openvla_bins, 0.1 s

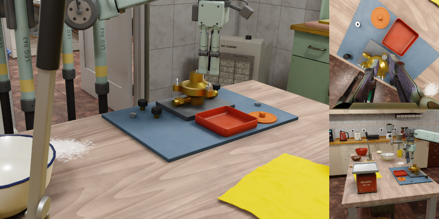R 106 -103 940, -2 93 37, -33 34 -88, 25. Camera 371, 2 -93 -36

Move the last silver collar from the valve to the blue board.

128 129 129 128 128 128 54
